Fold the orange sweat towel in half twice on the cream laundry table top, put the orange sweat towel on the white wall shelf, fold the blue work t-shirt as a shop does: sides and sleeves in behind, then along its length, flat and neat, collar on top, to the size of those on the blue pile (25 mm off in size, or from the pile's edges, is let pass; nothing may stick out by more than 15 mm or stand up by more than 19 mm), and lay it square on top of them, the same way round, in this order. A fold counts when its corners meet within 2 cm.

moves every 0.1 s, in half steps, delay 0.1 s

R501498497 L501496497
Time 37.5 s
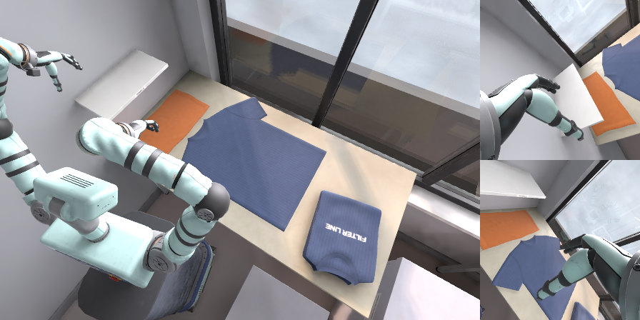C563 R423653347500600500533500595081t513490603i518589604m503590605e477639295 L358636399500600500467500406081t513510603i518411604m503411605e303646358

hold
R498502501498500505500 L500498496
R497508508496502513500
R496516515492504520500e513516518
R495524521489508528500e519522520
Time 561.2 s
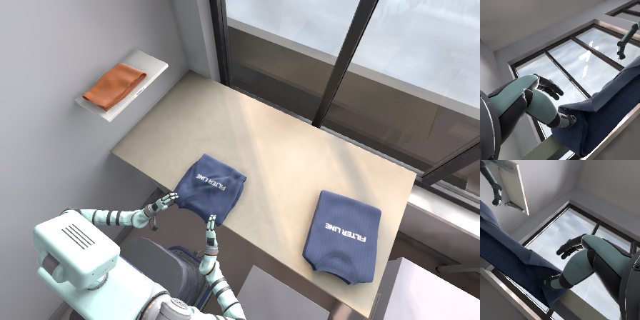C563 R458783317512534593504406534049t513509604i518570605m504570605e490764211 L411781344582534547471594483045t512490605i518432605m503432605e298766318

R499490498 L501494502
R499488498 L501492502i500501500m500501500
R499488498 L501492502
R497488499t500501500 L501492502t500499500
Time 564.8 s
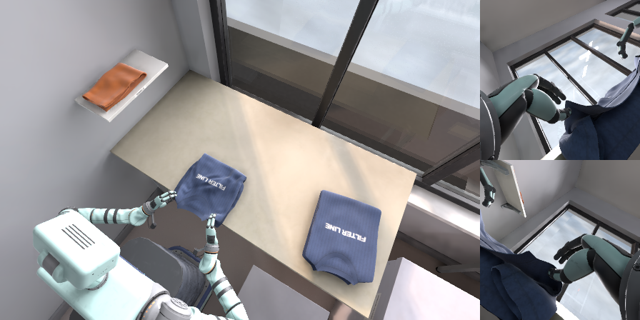C563 R460774318511534593504406534019t513525604i518555605m504557605e493761210 L412774345581535547470594483017t513474604i518445605m503443605e297765319

Rt500498500i500501500m500499500 Lt500504500i500498500
Ri500502501 Lt500503500
Rt499495501
Ri500501500
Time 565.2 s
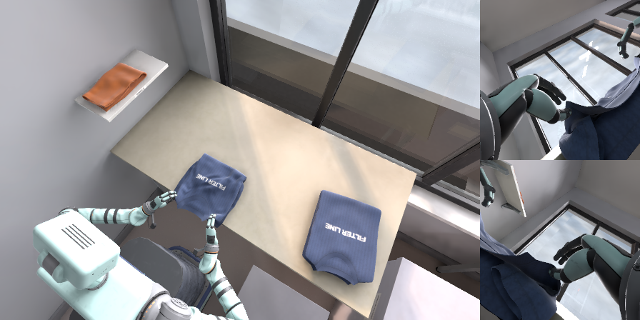C563 R460774318511534593504406534017t513525604i518555605m504555605e493761210 L412774345581535547470594483019t513476604i518445605m503444605e297765319

hold
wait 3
R501496502487502502500t500499500i500501500m500501500e506494504 L503496501494496510500t500501500i500499500m500499500
R501496506475506504500 L504496503487494520500
R501496506471506505500 L504496503485494523500
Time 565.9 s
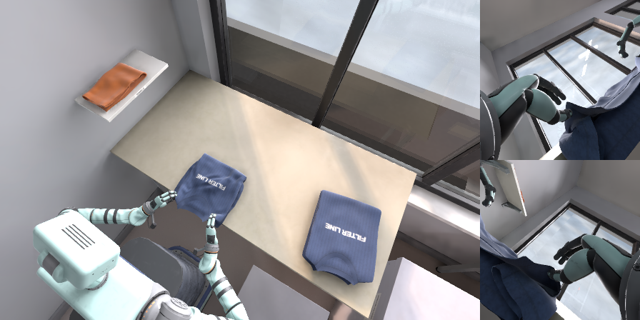C563 R460774319512538592505408538020t513523604i518556605m504556605e494760210 L412774345580538547467592481020t513477604i518444605m503444605e297765318

R500496504471504505500 L505494502485494523500
R500496504471504505500 L505494502487496522500
R500496504473504504500 L503498501488496521500
R500498504475504504500e516488523 L503498501487496520500
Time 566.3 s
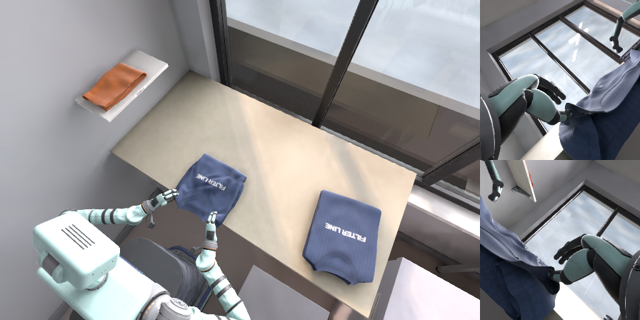C563 R460774320513558581510418557022t512522604i518556605m504556605e495759211 L413774346570556545453583469022t513478604i518443605m503443605e297766318

R500498504478504504500 L503498501488496517500
R500498504479504504500 L503498501489496514500
R499496503484502504500 L503498501491496513500
R500496500487502502500 L503498501493496513500
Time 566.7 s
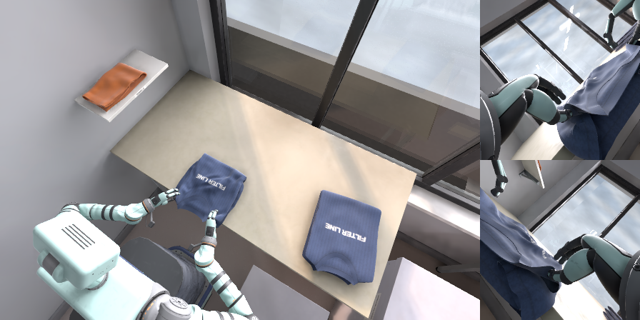C563 R461775321514571569514430570022t512522604i518556605m504556605e498757216 L413775346560569541444573461022t513478604i518443605m503443605e300764324

R500498500489502501500m500501500 L500496500494496510500i500499500m500499500
R498498501492502502500m500500501 L499498498t500496500i500502500m500501500
R500498500495502503500t500501500i500499500m500499500 L500498500497498504500t500499500i500501500
R499498498496502502500t501504500i500498500 L499498498497498504500t500498500i500501500m500501500
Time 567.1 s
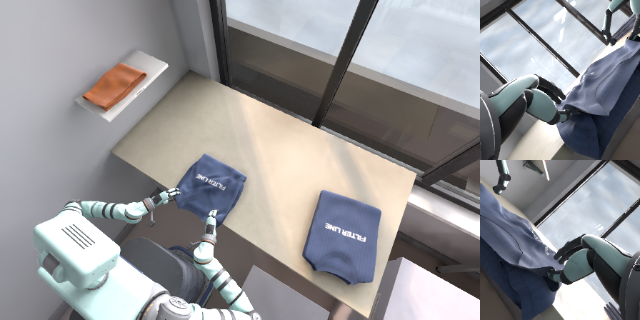C563 R461775321513577562516436575022t512522604i518556605m504557605e499757218 L414775346554574539440567456021t513477604i518443605m503443605e302764327

R499498498496504500500t500502500m500498500 L499500498497498504500t501493499i500504499m500502500
R499500498t500502500m500499500 L499500498497498504500t500501500i500499500m500499500
R499500498498502501500t500506498i500495499m500497499 L497500499497498504500t500497500i500502500m500501500
R500500496496502502500t500501500i500499500m500499500 L496500497t500501501i500500501m500501501
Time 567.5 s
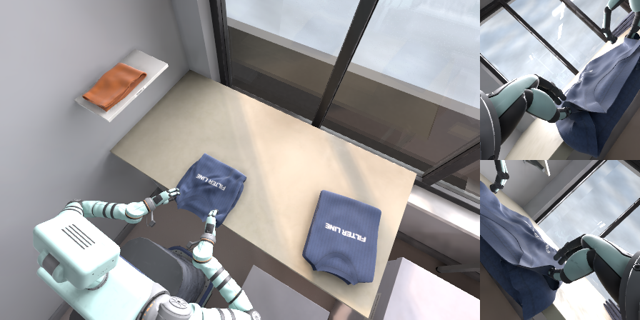C563 R461776321514579560518439577017t513525604i518554605m504555605e498758219 L414776346551577538439564453016t513474604i518445605m503444605e303764327

R500500496t500503500i500498500m500499500 L496500497499498503500t500498501i500503501m500504501
R498500496497500499500t500498501 L496500497t500498500i500504500m500505500
R497500495t500502500i500496500m500496500 L498500496t500497499i500502499m500502499
R497500495500502500500t500503500i500496500 L496500496498500501500t500491497i500506498m500503498
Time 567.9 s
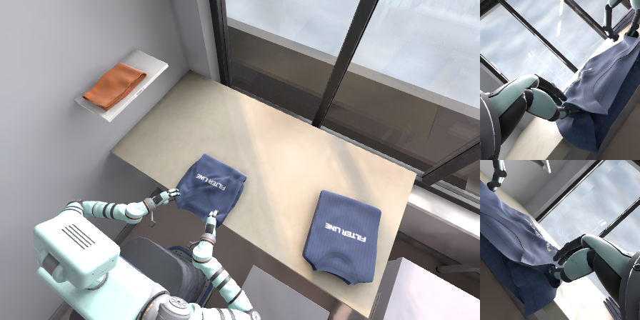C563 R461776320514580558519440578013t513527604i518552605m504554605e498758219 L413776346549578538438562452012t513473605i518448606m503448606e303764327

R499500494i500496500m500496500 L496500496t501486495i500509497m500504498
Rt500503500m500496500 Lt501486495i499509497m500505498
R499498498t500503499i500498499m500499499
Rt500500501i500499500m500499500 L499498498
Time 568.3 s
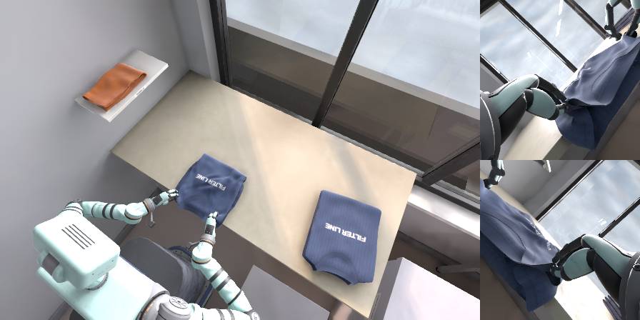C563 R461777320515580558520441578005t513530604i518548605m504549605e497758218 L413777346549579538438562452000t513464602i518453604m503452603e303764327

Rt500502501i500497501m500496501
Rt500503501m500497501 Li500507498
Rt500505500i500494500m500495500
Rt500506500i500493499m500494500
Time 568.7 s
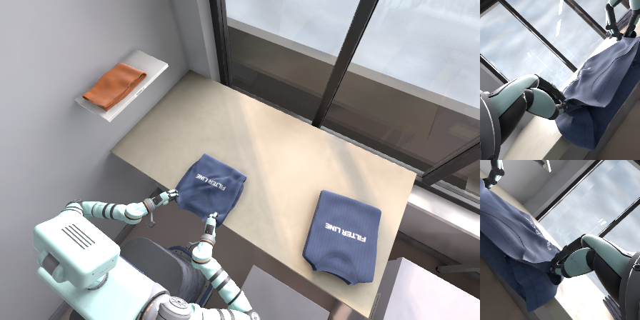C563 R461777320515580558520441578001t513532605i518545606m504546606e497758219 L413777346549579538438562452000t512464602i517453604m503453603e303764327

Rt500507499i500493497 Lt502491497
Rt500505499i499495499m500495499 Li500508497
Rt500512496i498492497m500496497 Lm500501500
Rt501518493i498488495m500495496
Rt502523491i498485494m500493496 Lt502491496m500502500
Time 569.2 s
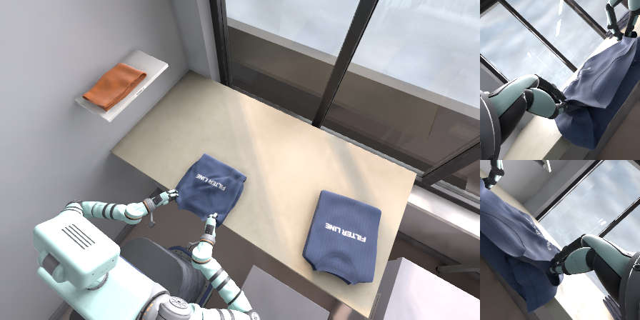C563 R461777320515580558520441578000t513532606i518544606m503543606e497758219 L413777346549579538438562452000t513463602i518452605m503454603e303764327

Rt502522491
Rm501493496
Rt502523491
hold
Li499509496
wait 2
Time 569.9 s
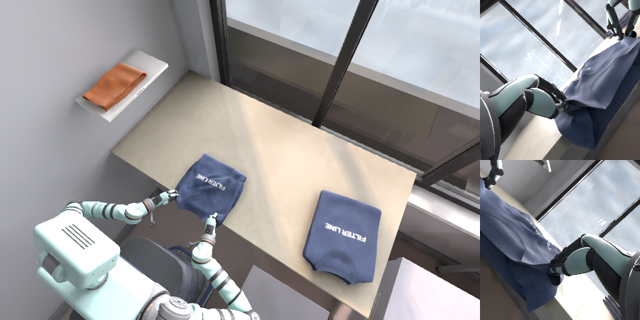C563 R461777320515580558520441578000t512532606i519542606m503543606e497758219 L413777346549579538438562452000t513463602i518452605m503455603e303764327

R499492498504498500500 L497492499504500496500i499509497e496498502
R498488496510498497500 L497488499506502490500
R497486495513498496500 L496488497508502489500
R497486495514498497500 L496488497508502489500
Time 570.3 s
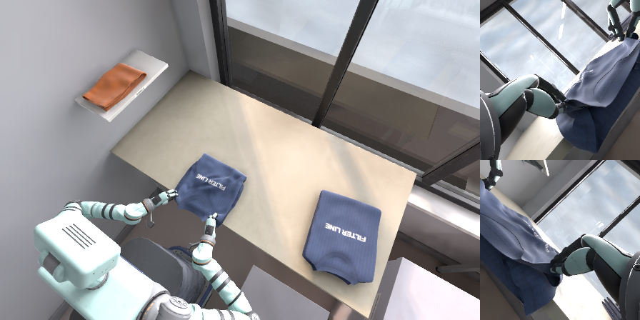C563 R460775319515577562518437575000t512532606i519542606m503543606e498758218 L412776346553575540440566454000t512463602i517452605m503455603e302764326

R496486493514496497500e503494487 L496488497509502487500t502491496
R498486492516496496500e502494486 L496488497509502487500
R498488492518498496500e496500482 L496490496509504487500
R496490491518496496500 L496490496511504486500
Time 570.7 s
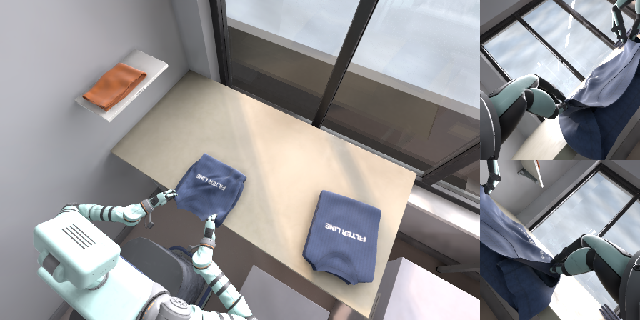C563 R460773318515569571515428568000t512532606i519542606m503543606e497757214 L412773345560567543446574460000t512463602i517452605m503455603e299764323

R492492488518496496500 L496492496511502486500
R494496487518496496500 L495494494511502486500
R495496489519496497500 L493496495511504486500
R494498487519496497500 L493498495511504486500
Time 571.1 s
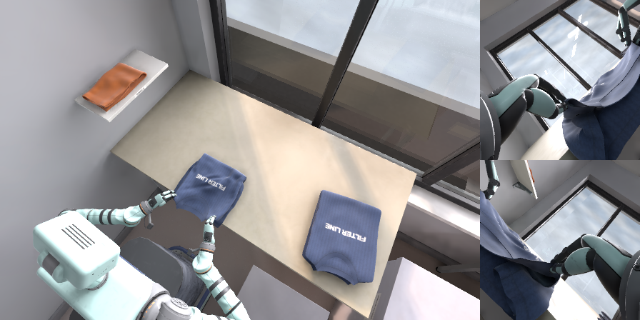C563 R459771317515558580511419557000t512532606i519542606m503543606e496758210 L411772345568557547453582467000t512463602i517452605m503455603e297766317

R493500486518498496500 L494498492510504484500
R492500484518498496500 L492498488510504484500
R490502480517496498500 L489502487509502487500
R488502479517496498500 L488502486509502487500
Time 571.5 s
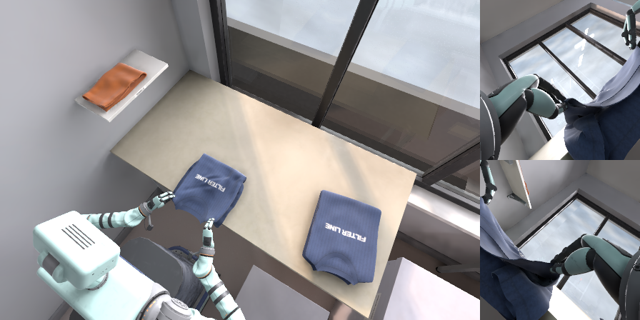C563 R458771314514547587507412546000t512531606i519542605m503543606e493759205 L410772343575545548462589475000t512462602i517452605m503455603e295767310

R488502479516498496500 L488502486509504487500
R488504479514498497500 L488502486509504487500
R488506479514496497500 L488502486508502489500
R488502481513496498500 L490502485506502490500
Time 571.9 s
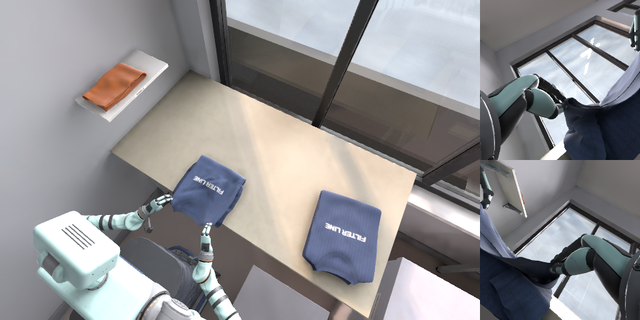C563 R455772309513536592505407536000t512531606i519542605m503543606e490760202 L408772340580534549471594482000t512462602i517452605m503455603e293766310

R492500488507498501500 L495500489504502494500
hold
hold
hold
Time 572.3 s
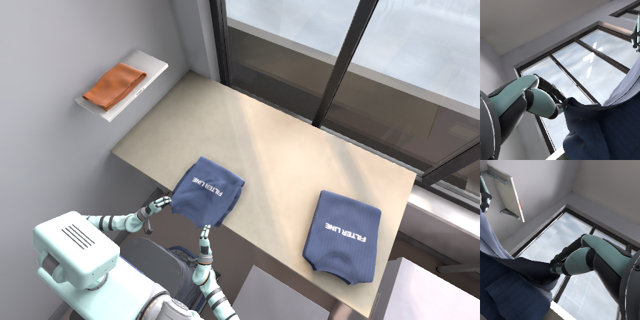C563 R454773308512532594504405531000t512531606i519542605m503543606e489761201 L407773338581531549474595484000t512462602i517452605m503455603e293766310

hold
hold
hold
R499498498
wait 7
R499510498504502498500 L496510497501500497500
R498522496507504496500 L496522497503500496500
R497524495508504498500 L496524497504500496500
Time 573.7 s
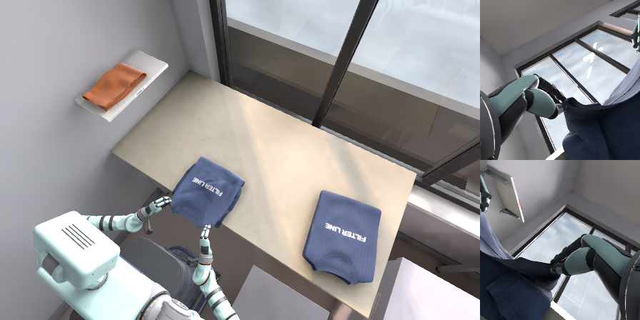C563 R454775307513530595504405530000t512531606i519542605m503543606e488762202 L406775338582529549475596485000t512462602i517452605m503455603e294766311

R497522495506504499500 L496522497504502494500
R498520496504502498500 L498518496
R496516497504502498500 L498516496501500497500
R498512496 L496512497502500499500
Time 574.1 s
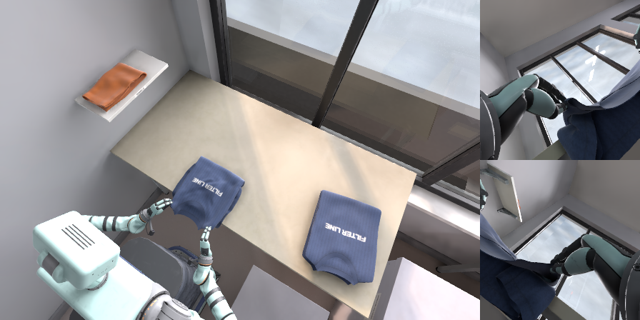C563 R454779307515526595503403526000t512531606i519542605m503543606e486765202 L406779338583526549478597487000t512462602i517452605m503455603e295767311

R498510496503502501500 L496508497502500499500
R498504496500504500500
R498500496500504500500 Lt502492497
R498496496500502500500t502518494i498491496m501496497 L498498496t502494498i500507497
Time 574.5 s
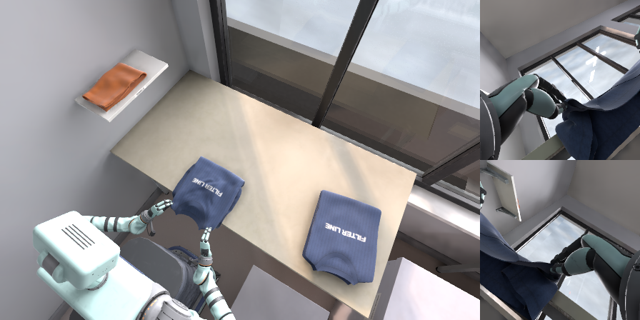C563 R453782306517524595504403524000t512531606i519542605m503543606e484766202 L406782338583525550479597488000t512462602i517452605m503455603e296767311

R499496498498502501500t501510497i499497499m500498499 L496496497t502495499i500507498m500499501
R499496498496504502500t500499499i500509501m500506500 L496494497499500503500t502498499i500504498m500498501
R498494496496504500500t501504499i500502500m500501500 L499494498497500504500t501505501i500500499m500496501
R498492496497504499500t501498498i500508499m500506499 L499494498497500504500t501512502i500494500m500492501
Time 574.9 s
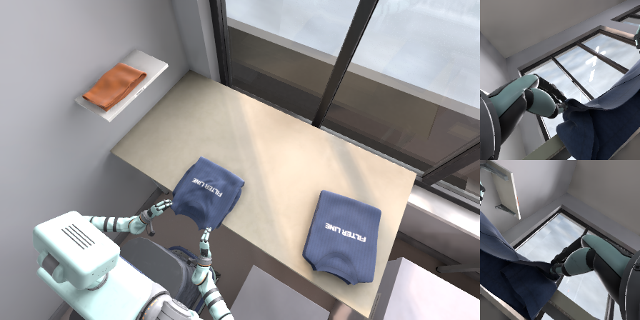C563 R453782306519526595505403525000t512531606i518543606m503544606e483767202 L405781338583525550478597487000t512463602i518452605m503455604e295767311

R499494498496504502500t501501499i500503499m500500499 L496494497497500504500t501510502i500496501m500495501
R499496498496504502500t501495499i500510500m500505500 L496494497497500504500t500512501i500492501m500492501
R498494496496504500500t500498500i500503500m500502501 L498496496498500505500t500505501i500497501m500497501
R498494496494504501500t500493500i500506500m500507500 L498496496496500506500t500507500i500493500m500493500
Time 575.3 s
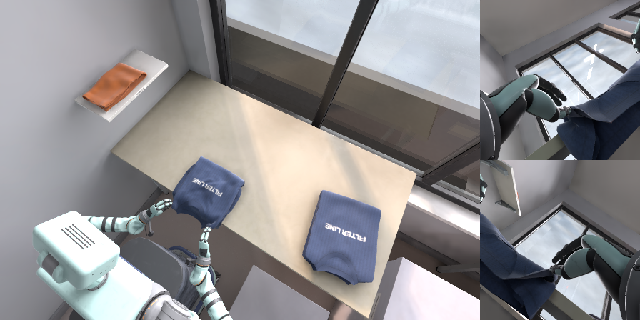C563 R453781306522529593506404528005t513531604i518549605m503548605e482767201 L405781337582529549475596485014t513474604i518447605m503447605e294766311

R500496496492504502500t500497500i500501499m500503500 L496494497496500506500t500502500i500498500m500498500e491496491
R499494494488504504500t500493500i500506500m500507500 L493496499496500509500t500506500i500494500m500493500e487494488
R498494492487504504500t500497500i500502500m500502500 L490494498493500513500t500502500i500499500m500498500
R498494492484504504500t500493500i500507500m500506500e502494490 L489494496491500513500t500506500i500494500m500494500
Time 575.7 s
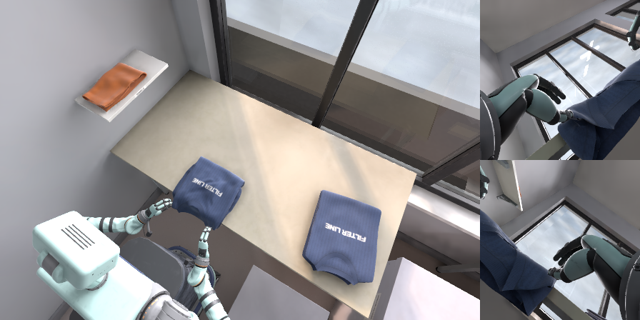C563 R453781305524535590509407534016t513525604i518554605m503554605e481766199 L404781337580535548470594482026t513480604i518442606m503441605e292765309

R498494492484504504500t500498500i500502500m500502500e503494492 L492494497492498515500t500502500i500498500m500499500
R498496492483504506500t500493500i500507500m500507500 L493496499490498516500t500507500i500493500m500494500
R499496494481504507500t500498500i500502500m500502500 L493494499490498516500t500502500i500499500m500499500
R500494496482504504500t500493500i500507500m500506500 L495494498490498516500t500506500i500494500m500494500
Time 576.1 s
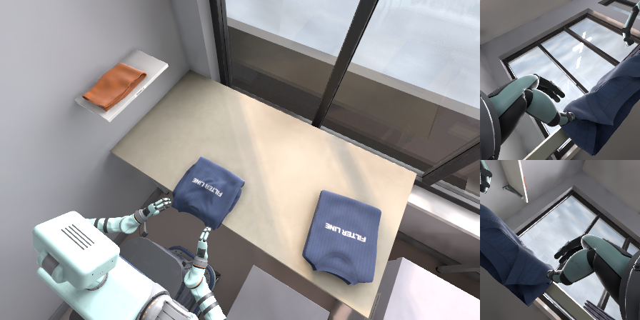C563 R453781303525548584514412546027t513520604i518559605m503559605e481765196 L402781337575548545459588475035t513485604i518437606m503437605e288763305

R499494498482506504500t500498500i500502500m500502500 L497494499490498516500t500502500i500499500m500498500
R501494502481506507500t500493500i500506500m500507500 L501494502490498516500t500507500i500493500m500493500
R502496508481506507500t500498500i500501500m500502500 L504496504490498516500t500502500i500498500m500498500
R504496512479508506500t500493500i500506500m500506500 L509496509489498519500t500506500i500494500m500494500
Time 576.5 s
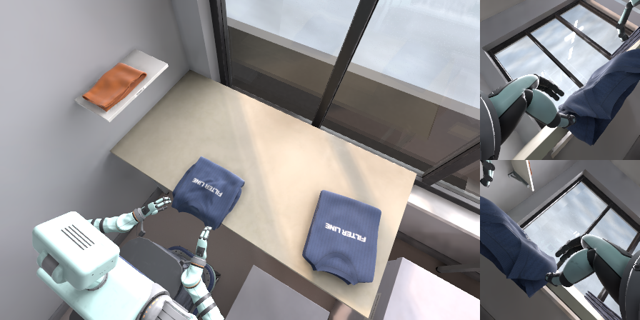C563 R453781303526560575519420557038t513515604i518565605m503565605e480766195 L402780337568560542449580468045t512489605i518432606m503432605e287763303

R505498515479508508500t500498500i500502500m500501500 L510498511487498520500t500502500i500498500m500498500
R504498518479506508500t500493500i500507500m500506500e496516529 L510500511487498520500t500507500i500493500m500493500
R504498516479506508500t500498500i500502500m500502500e498516532 L510500511487498520500t500503500i500497500m501497500
R505498515481506507500t500493500i500506500m500507500 L510500511488498517500t500508500i500493500m501493500
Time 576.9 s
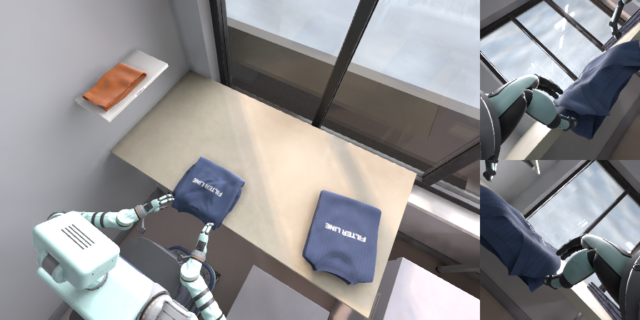C563 R455781307526575562528433569050t512508604i518571605m503571605e477770202 L404781340556574537438567459058t512496605i518425606m503425605e291761318

R504500513483504506500t500498500i500502500m500502500 L509500509490498516500t500504500i500497500m500497500
R504502512487504506500t500493500i500507500m500507500 L508502507491500513500t500508500i500493500m500492500
R504502509489502505500t500497500i500502500m500502500 L507502505494500510500t501504500i500496499m500496500
R504502507491500504500t500493500i500507500m500507500 L507502505496500509500t501506499i500494499m500493500
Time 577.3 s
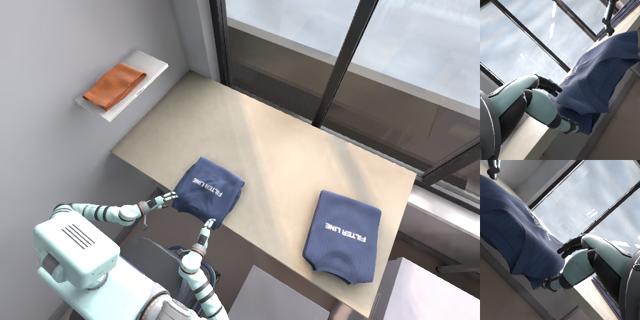C563 R456782310524582552533442575058t512504605i518575606m503575606e476772206 L406782342548582531432557455070t512502605i518419606m503420605e294760324

R504504507493500504500t500497500i500503500m500503500 L507504505495500507500
R503506505495500503500t500493500i500507500m500507500 L505504506496500504500t500504499i500496499m500496500
R503506505496500502500t500497500i500503500m500503500 L504506504497500504500
R503508505496500502500t500493499i500506499m500508500 L504508503499500503500m500498500
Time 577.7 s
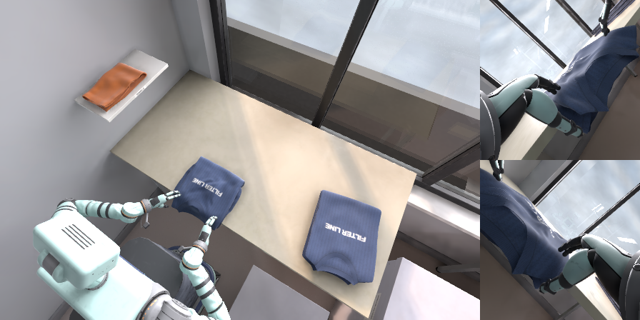C563 R456784311521585547534448578072t512497605i518582606m503581606e476773209 L407784343543586528429552452081t513508604i518413605m504413606e297760327

R502508504 L504508503499500503500t500501500
R500504500 L503504501
hold
hold
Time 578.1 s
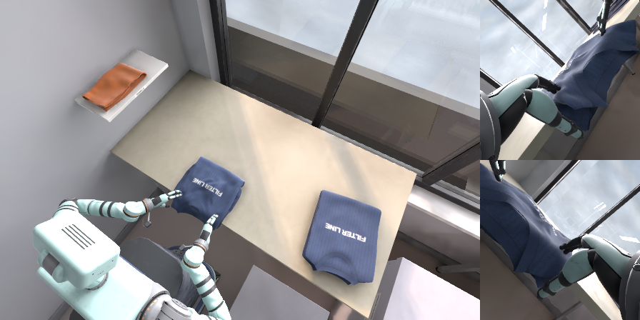C563 R457786312521586546535450579081t512491604i518588605m503589606e476773210 L408786344542587528428550452081t513510604i518414605m503411606e298760328

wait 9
L499498498
R499500498 L499500498
R499502498 L499502498
R499502498 L499502498
R500502500
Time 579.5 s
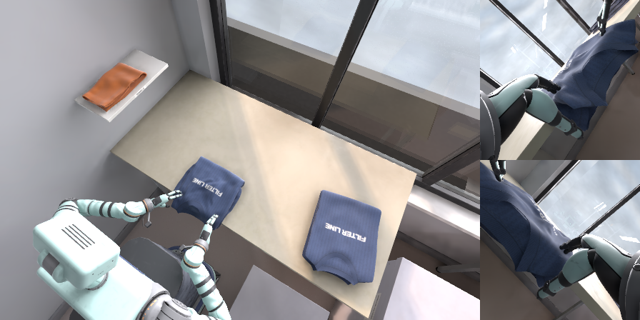C563 R457787312521586546535450579081t512490604i518588605m503589606e476773209 L408787344542587528428550452081t513510604i518414605m503411606e298760328

L499500498i500497499
R499498498
R499500498 Li500497499
L499500498
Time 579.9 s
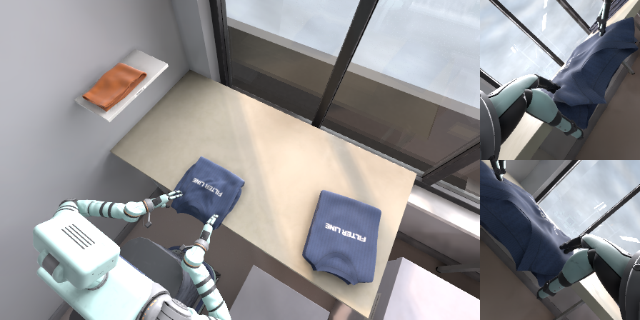C563 R457787312521586546535450579081t512490604i518588605m503589606e476773209 L408787344542587528428550452081t513510604i518412605m503411606e298761327

R499500498 Li500499500
R499502498 L501500497i500501500
R501502497
R501502497 L499500498
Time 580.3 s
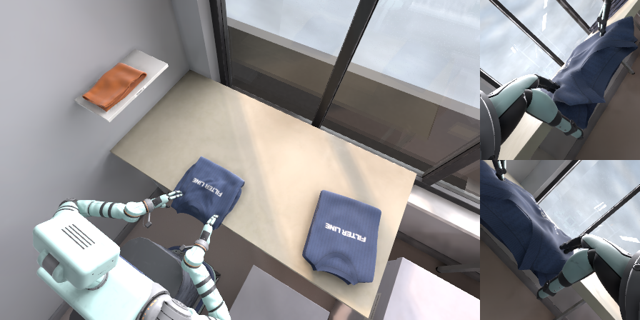C563 R457788312521586546535450579081t512490604i518588605m503589606e476773209 L408788344542587528428550452081t513509604i518411604m503411605e298761327

R499502498m501499500
R499502498 L500500500m500501500
hold
Ri499500500m500498500
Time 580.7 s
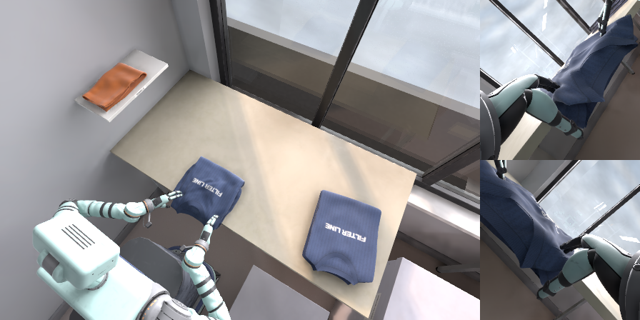C563 R457789312521586546535450579081t512490604i518589604m504590605e476773209 L408788344542586528428550452081t513509604i518411604m503411605e298761327

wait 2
Ri500499500m500498500
Li500501500
R500500500 L499500498
R500502500i500499501m500498500 Li500503501
L499500498i500504501m500501500
